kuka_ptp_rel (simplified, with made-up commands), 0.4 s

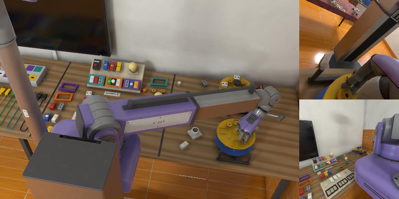R joints 57 78 279 -10 -113 163, 358 -561 100, 0 0 -100, -75 66 0, 20, tips 14 29 122, 24 63 123, 6 64 123, -8 28 65, -17 30 57. Torso joints 702. Base. Camera -623 -305 1312, 68 13 -72, 19 -98 0

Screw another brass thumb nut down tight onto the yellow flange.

PTP_REL {A1 -2.41, A2 -0.26, A3 -19.7, A4 -9.26, A5 4.74, A6 -15.82}
GRIP(29.2)
SET_thumb({thumb_x 1.1, thumb_y -5.8, thumb_z 0.3})
SET_index({index_x 0.4, index_y 8.7, index_z 0.4})
SET_middle({middle_x -0.2, middle_y 5.1, middle_z 0.1})
SET_ring({ring_x 1.0, ring_y -0.1, ring_z 3.5})
SET_little({little_x -0.5, little_y -0.1, little_z 1.5})
